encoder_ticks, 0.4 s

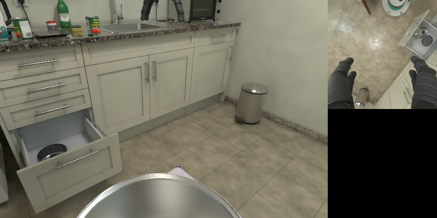R joints -16 99 153 -1 -93 -107, 743 187 1055, -5 -4 -100, -54 84 0, 126, tips 18 -74 147, 18 74 147, -18 74 147, -18 -74 147. Torso joints 970. Camera 227 -479 1119, 54 69 -48, 79 -62 1
1871,99,153,2033,986,826,126,18,-74,147,18,74,147,-18,74,147,-18,-74,147,970

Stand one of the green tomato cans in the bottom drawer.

1793,74,127,2026,970,768,126,18,-74,147,18,74,147,-18,74,147,-18,-74,147,970
